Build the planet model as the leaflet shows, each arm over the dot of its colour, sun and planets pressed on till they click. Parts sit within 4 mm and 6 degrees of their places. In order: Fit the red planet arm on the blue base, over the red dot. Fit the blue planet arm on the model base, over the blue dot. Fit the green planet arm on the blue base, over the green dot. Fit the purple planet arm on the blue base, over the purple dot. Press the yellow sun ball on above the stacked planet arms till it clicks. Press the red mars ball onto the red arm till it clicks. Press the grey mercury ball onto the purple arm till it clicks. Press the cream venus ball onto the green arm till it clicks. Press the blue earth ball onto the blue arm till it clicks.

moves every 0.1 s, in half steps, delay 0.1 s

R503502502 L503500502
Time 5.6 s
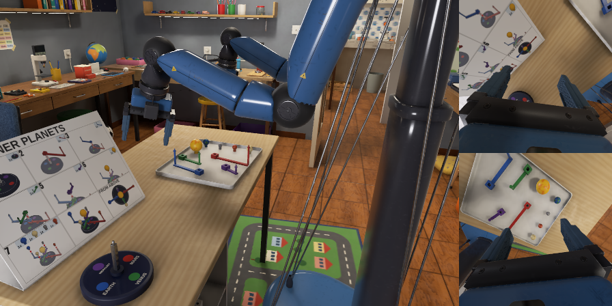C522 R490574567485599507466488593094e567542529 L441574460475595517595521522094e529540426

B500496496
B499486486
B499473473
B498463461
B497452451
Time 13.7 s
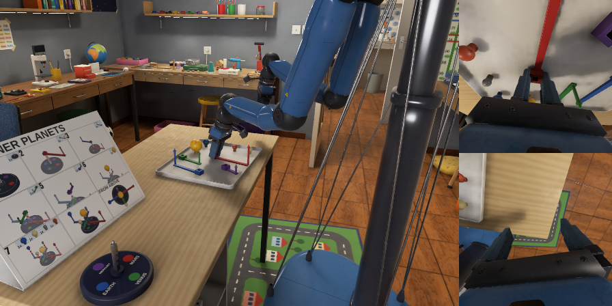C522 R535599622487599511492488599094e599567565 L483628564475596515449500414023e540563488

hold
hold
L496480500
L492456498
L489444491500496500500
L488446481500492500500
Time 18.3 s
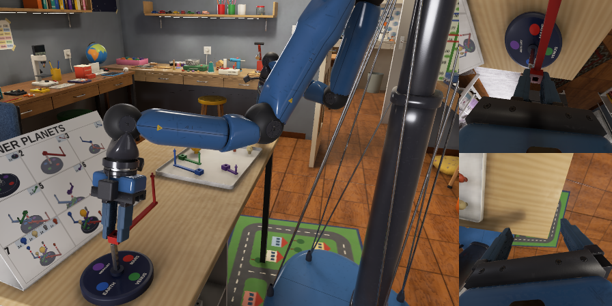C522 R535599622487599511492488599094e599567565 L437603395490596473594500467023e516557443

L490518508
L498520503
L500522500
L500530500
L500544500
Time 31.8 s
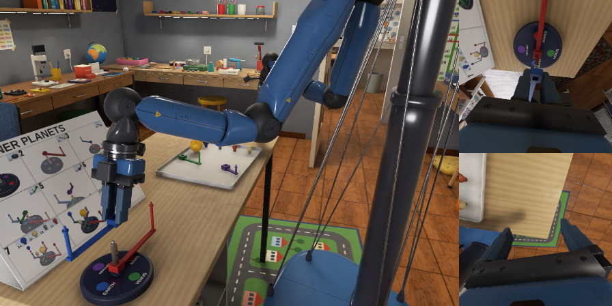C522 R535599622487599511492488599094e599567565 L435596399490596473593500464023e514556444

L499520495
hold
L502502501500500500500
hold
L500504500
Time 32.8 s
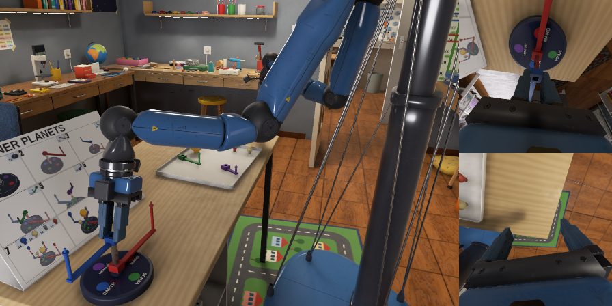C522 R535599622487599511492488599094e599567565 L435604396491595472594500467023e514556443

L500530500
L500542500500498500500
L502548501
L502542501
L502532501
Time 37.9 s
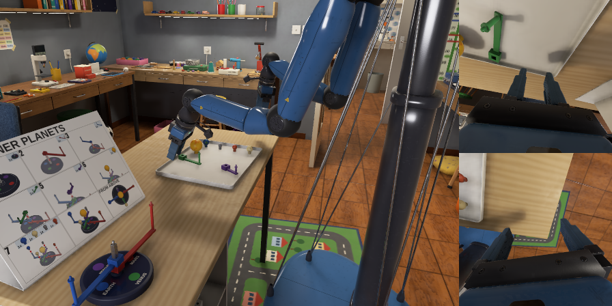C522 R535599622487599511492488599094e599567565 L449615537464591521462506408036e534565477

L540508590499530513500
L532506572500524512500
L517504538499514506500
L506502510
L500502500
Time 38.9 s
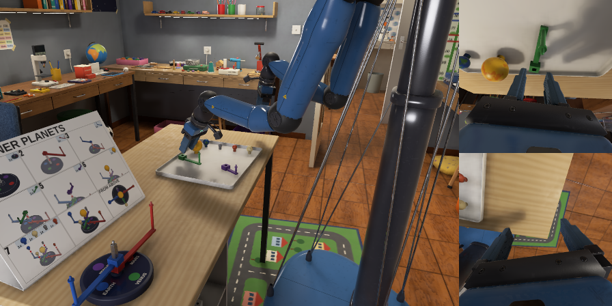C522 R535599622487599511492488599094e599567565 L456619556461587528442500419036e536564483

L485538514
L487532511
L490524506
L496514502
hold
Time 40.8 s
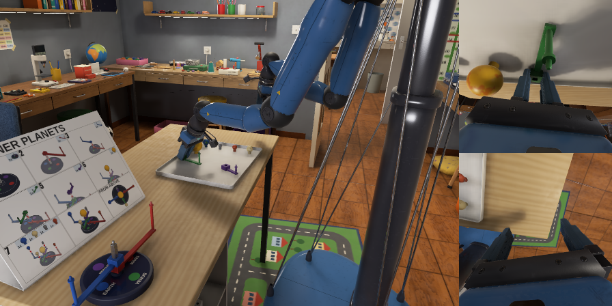C522 R535599622487599511492488599094e599567565 L453627559461588529441501419023e531561487

hold
L500480500
L499458497
L499444486
L499442474499498502500
L498458468
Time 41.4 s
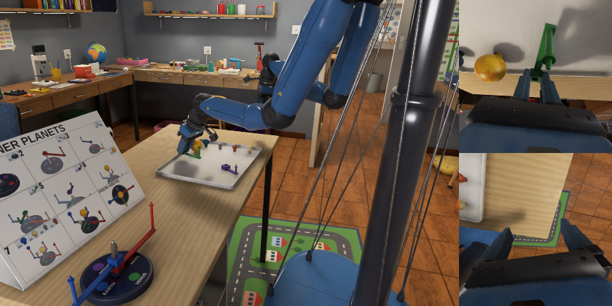C522 R535599622487599511492488599094e599567565 L452619558461588529441501419023e532562485

L494480462500498500500
L491490439500496500500
L488490414500496500500
L486490392500496500500
L488488382500494500500
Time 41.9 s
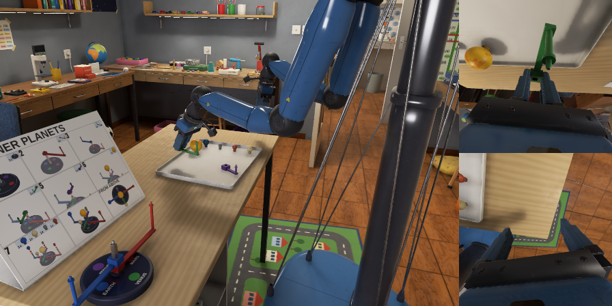C522 R535599622487599511492488599094e599567565 L451611543460587528444500417023e537565477

L487486379500492500500
L486486378500492500500
L483488379499494502500
L486490378497494501500
L486488378498492499500
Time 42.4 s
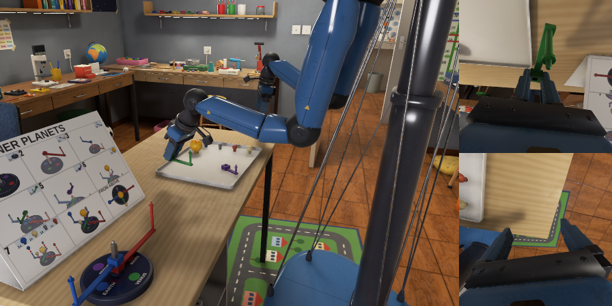C522 R535599622487599511492488599094e599567565 L447607509458587526449501414023e546568465

L484486377500492500500
L484488377497494501500
L486488378497494501500
L484488377500492500500
L484488377500492500500
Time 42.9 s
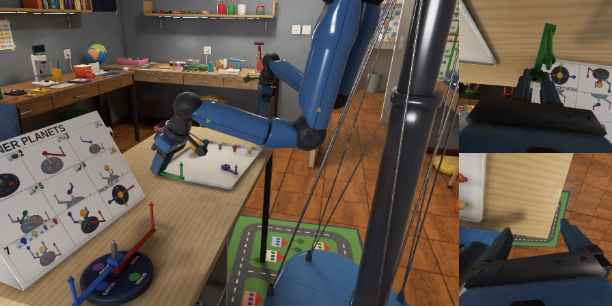C522 R535599622487599511492488599094e599567565 L443602475457587523454500411023e547568461

L484486377498494499500
L485486375498494499500
L485486375497492501500
L486488378497492501500
L485488383498494499500
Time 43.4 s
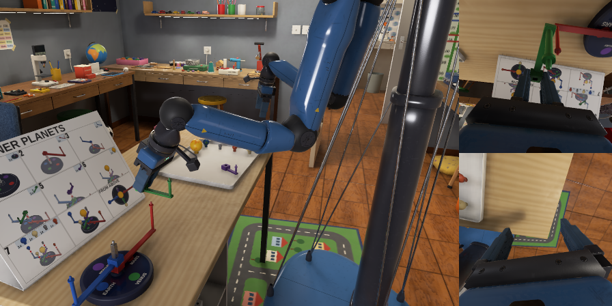C522 R535599622487599511492488599094e599567565 L440598440455587520460500409023e539567455

L486488390498494499500
L488488405500494500500
L492492423500496500500
L491494432498496499500
L493498436498496499500
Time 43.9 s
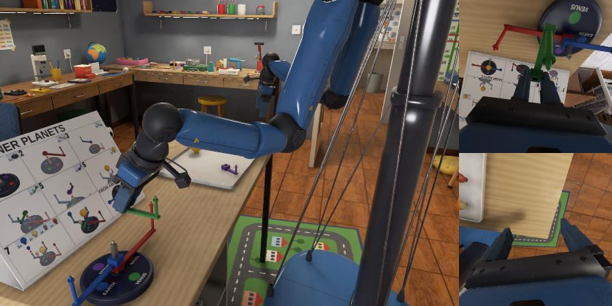C522 R535599622487599511492488599094e599567565 L436595412454587518464500407023e529563443

L492508435499496502500
L492518435499496502500
L495526453
L499530478500498500500
L501520494
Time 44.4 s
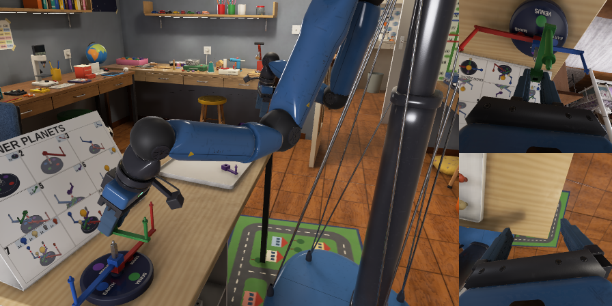C522 R535599622487599511492488599094e599567565 L434598395454587516467500406023e524558435

L500506500
hold
hold
L504516509498500499500
L506528517499500497500
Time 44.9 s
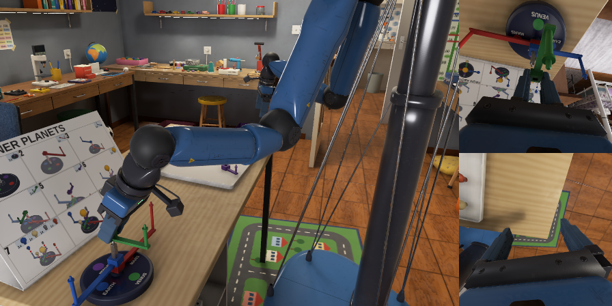C522 R535599622487599511492488599094e599567565 L434600394454587516467500405023e524558435

L504528514
L501524505
L500528500
L501536498
L500550500
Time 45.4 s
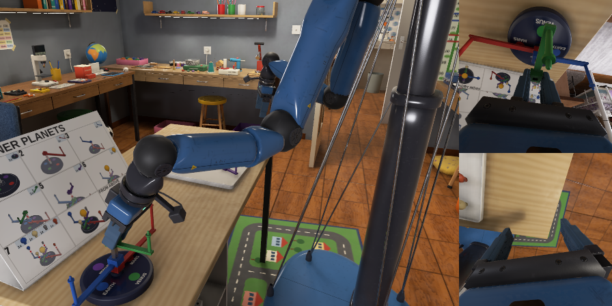C522 R535599622487599511492488599094e599567565 L435606397454588516467500405023e525559436

L500542500
L500522500
hold
hold
hold
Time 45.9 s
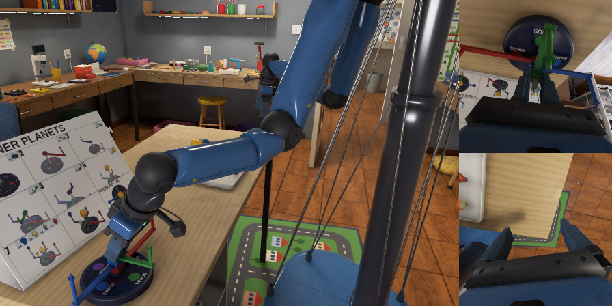C522 R535599622487599511492488599094e599567565 L435613397455588516467500405023e525559436

L500504500500500500513
hold
hold
hold
hold
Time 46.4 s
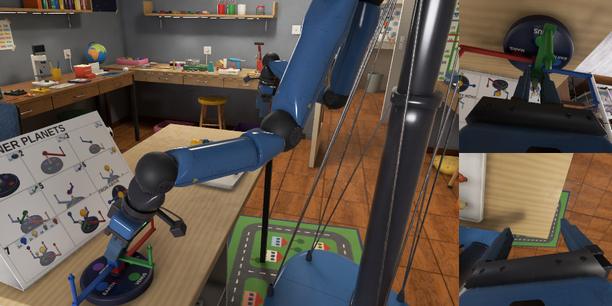C522 R535599622487599511492488599094e599567565 L435614397454588516467500405028e525559436

hold
hold
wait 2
L511482497
L523462497
L532456505501498498500
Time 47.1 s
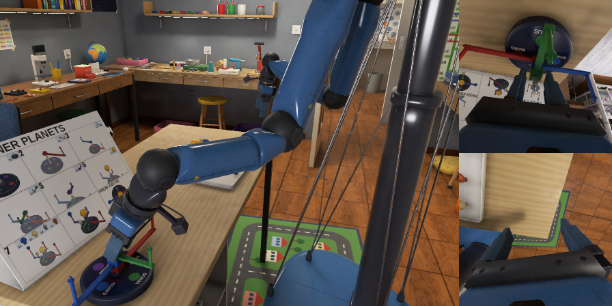C522 R534599622487599511492488599094e599567565 L437611396454588515467500405036e526560437

L535460516502496497500
L529478529503494495500
L523496539503492495500
L530506564503488490500
L541510589505482487500
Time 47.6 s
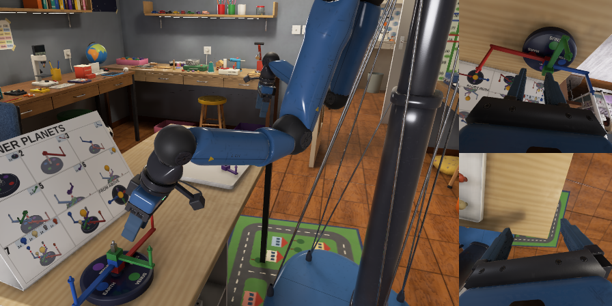C522 R535599622487599511492488599094e599567565 L445604404457589514474503404036e532563442

L548512604505480487500
L551514611505478487500
L550514613506478485500
L547514613506478485500
L546514612505478487500
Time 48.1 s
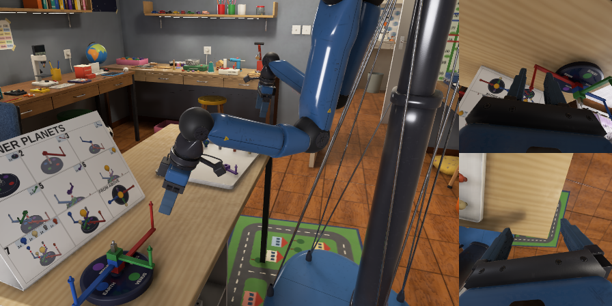C522 R535599622487599511492488599094e599567565 L458606434467594511495510401036e548568457

L547514613505476487500
L546512615505476487500
L544512616504478486500
L544514616504478486500
L544514616504476486500
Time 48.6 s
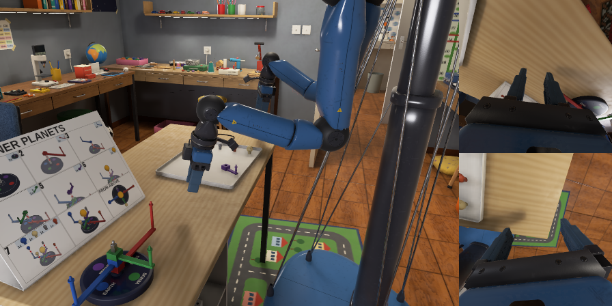C522 R535599622487599511492488599094e599567565 L471609466477597507519511403036e562569461

L541512617503476488500
L538512617503476488500
L538514617504476486500
L537514619501476487500
L539512620501478487500
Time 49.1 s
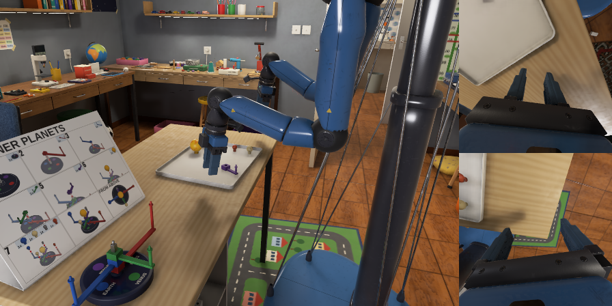C522 R535599622487599511492488599094e599567565 L483612498487599503543508410036e561569459

L537512619501478487500
L534512612500476488500
L531510606500478488500
L527508592499482490500
L519506574500486493500
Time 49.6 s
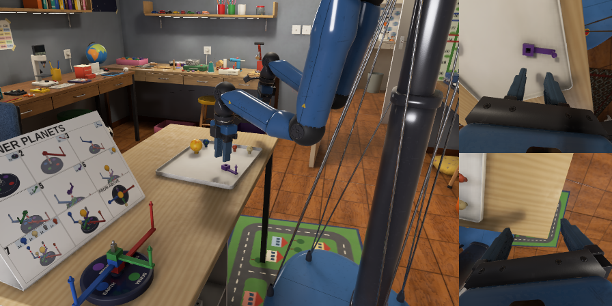C522 R535599622487599511492488599094e599567565 L492615529497600500562501422036e549568469

L510504543501492494500
L504502514
hold
L498502499502500501500
hold
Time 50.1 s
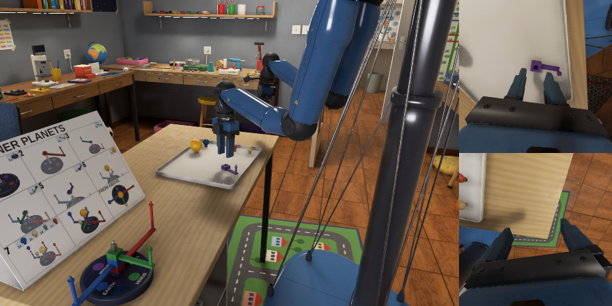C522 R535599622487599511492488599094e599567565 L494615536500600499566499425036e545567476

L499504502
L502518501
L502534501
L501544498
L501546498502500501500
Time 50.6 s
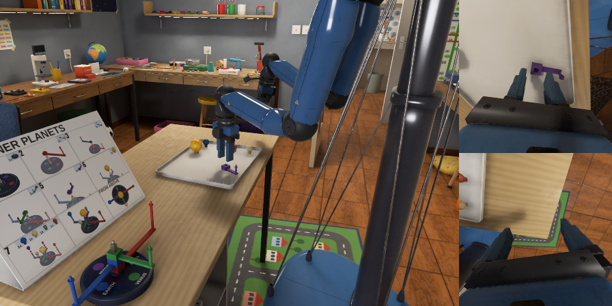C522 R535599622487599511492488599094e599567565 L494620536500600500566500425036e545567475

L500540500
L500528500
L500516500
hold
hold
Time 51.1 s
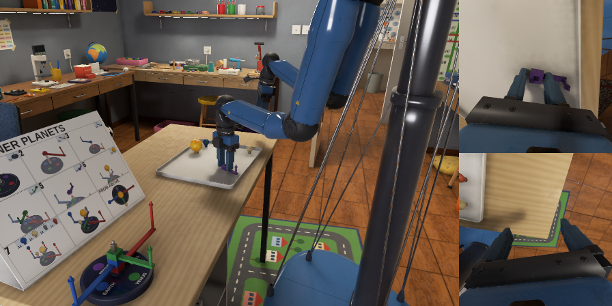C522 R535599622487599511492488599094e599567565 L494628536500600500566500425036e546567475

L500500500500500500478
hold
L500502500
hold
hold
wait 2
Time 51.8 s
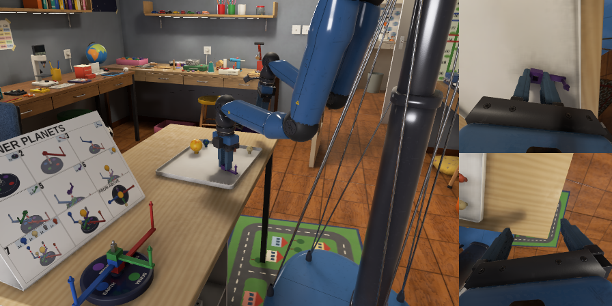C522 R535599622487599511492488599094e599567565 L494628536500600500566500425023e546567475

hold
L500480500
L498456496500502500500
L490442489500506500500
L483442481500512500500
L478460478500516500500
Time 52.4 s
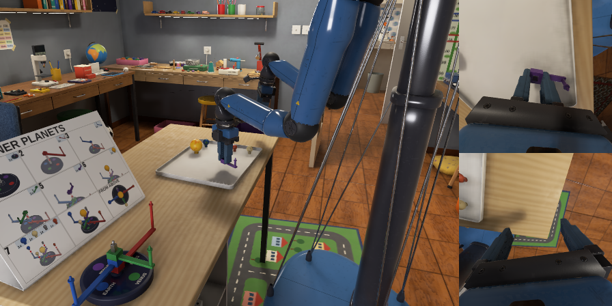C522 R535599622487599511492488599094e599567565 L493619535500600501565501424023e546567474

L474480473498518499500
L460488453498530499500
L443490432500544500500
L431488416500552500500
L426486405499558502500
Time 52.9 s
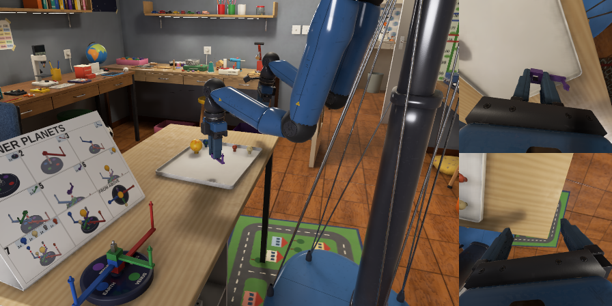C522 R535599622487599511492488599094e599567565 L483612523500600501542500409023e544567472

L427486399499560502500
L431486397499562502500
L432484395499562502500
L434484394497562501500
L440484393497562501500
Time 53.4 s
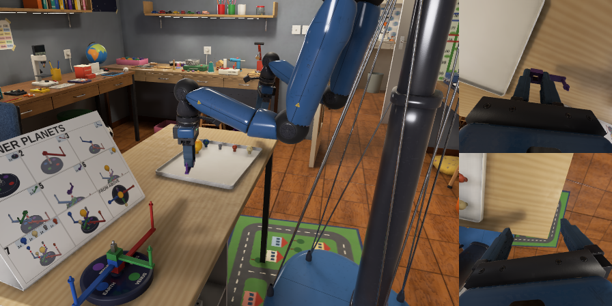C522 R535599622487599511492488599094e599567565 L464607496500600501485501401023e537566468

L444484391499562502500
L448486386499562502500
L452486384499564502500
L455484383499564502500
L458484382497562501500
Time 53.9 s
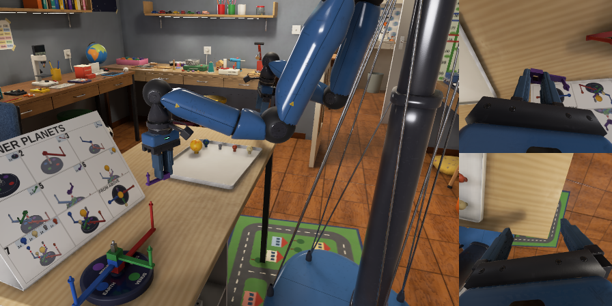C522 R535599622487599511492488599094e599567565 L449602464501600501431501427023e526563462

L463484381497562501500
L468484380499562502500
L474486383499560502500
L480486388499556502500
L485488403497548501500
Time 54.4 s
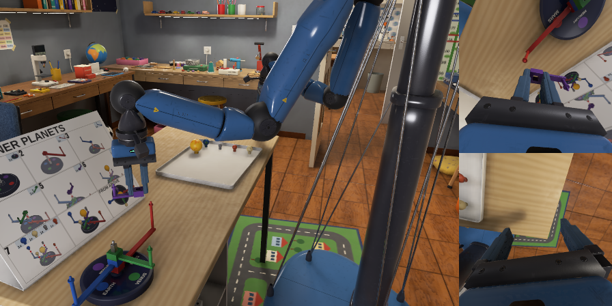C522 R535599622487599511492488599094e599567565 L439598432501600501402501478023e515558450

L489490420497540501500
L491492432499534502500
L494496439499530502500
L493508436500530500500
L494518434500530500500
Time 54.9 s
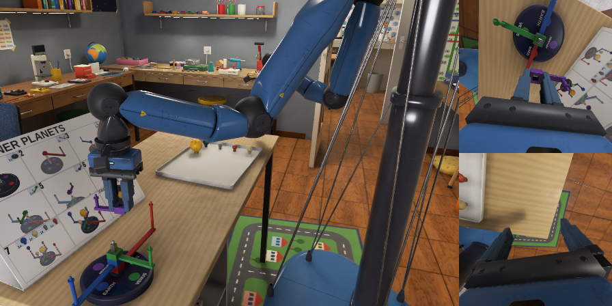C522 R535599622487599511492488599094e599567565 L437595409500600500401500516023e509552440

L497526454499522502500
L499530478499510502500
L500520496
L500506500
hold
